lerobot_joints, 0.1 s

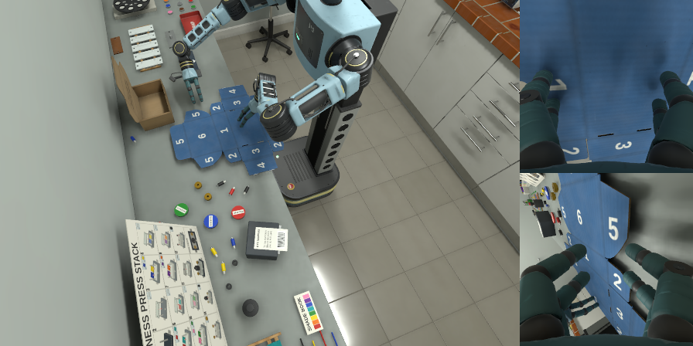R joints 55 41 -75 54 134 -67 78, 543 -178 925, 1 82 -57, -1 -57 -82, 41, tips 19 -29 131, 19 28 131, -19 28 131, -19 -28 131. L joints 75 14 -116 114 49 -75 -69, 327 0 884, 25 0 -97, 97 -2 25, 112, tips 19 66 131, 19 -66 131, -19 -66 131, -19 66 131. Torso joints 807. Base. Camera 547 744 1883, -14 -43 -89, -94 34 -2
{"right_j1.pos": 55.5, "right_j2.pos": 40.7, "right_j3.pos": -75.4, "right_j4.pos": 53.8, "right_j5.pos": 134.0, "right_j6.pos": -66.8, "right_j7.pos": 78.5, "right_grip.pos": 37, "right_thumb_x.pos": 18.6, "right_thumb_y.pos": -29.0, "right_thumb_z.pos": 131.0, "right_index_x.pos": 18.6, "right_index_y.pos": 28.4, "right_index_z.pos": 131.1, "right_middle_x.pos": -18.6, "right_middle_y.pos": 28.4, "right_middle_z.pos": 131.1, "right_ring_x.pos": -18.6, "right_ring_y.pos": -28.4, "right_ring_z.pos": 131.1, "left_j1.pos": 74.8, "left_j2.pos": 14.4, "left_j3.pos": -115.8, "left_j4.pos": 113.8, "left_j5.pos": 48.6, "left_j6.pos": -75.0, "left_j7.pos": -69.0, "left_grip.pos": 100, "left_thumb_x.pos": 18.7, "left_thumb_y.pos": 66.2, "left_thumb_z.pos": 130.6, "left_index_x.pos": 18.6, "left_index_y.pos": -66.2, "left_index_z.pos": 131.0, "left_middle_x.pos": -18.6, "left_middle_y.pos": -66.2, "left_middle_z.pos": 131.0, "left_ring_x.pos": -18.6, "left_ring_y.pos": 66.1, "left_ring_z.pos": 131.5, "t1.pos": 807.4, "forward.pos": 0.0, "left.pos": 0.0, "turn_left.pos": 0.0}

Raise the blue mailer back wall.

{"right_j1.pos": 54.3, "right_j2.pos": 35.9, "right_j3.pos": -75.1, "right_j4.pos": 46.9, "right_j5.pos": 133.6, "right_j6.pos": -67.1, "right_j7.pos": 75.4, "right_grip.pos": 37, "right_thumb_x.pos": 18.6, "right_thumb_y.pos": -29.2, "right_thumb_z.pos": 131.0, "right_index_x.pos": 18.6, "right_index_y.pos": 28.8, "right_index_z.pos": 131.2, "right_middle_x.pos": -18.6, "right_middle_y.pos": 28.8, "right_middle_z.pos": 131.2, "right_ring_x.pos": -18.6, "right_ring_y.pos": -28.8, "right_ring_z.pos": 131.2, "left_j1.pos": 74.2, "left_j2.pos": 13.9, "left_j3.pos": -116.5, "left_j4.pos": 113.1, "left_j5.pos": 47.2, "left_j6.pos": -75.0, "left_j7.pos": -68.2, "left_grip.pos": 100, "left_thumb_x.pos": 18.7, "left_thumb_y.pos": 66.3, "left_thumb_z.pos": 130.6, "left_index_x.pos": 18.6, "left_index_y.pos": -66.1, "left_index_z.pos": 131.0, "left_middle_x.pos": -18.6, "left_middle_y.pos": -66.1, "left_middle_z.pos": 131.0, "left_ring_x.pos": -18.6, "left_ring_y.pos": 66.0, "left_ring_z.pos": 131.6, "t1.pos": 807.4, "forward.pos": 0.1, "left.pos": 0.0, "turn_left.pos": 0.0}
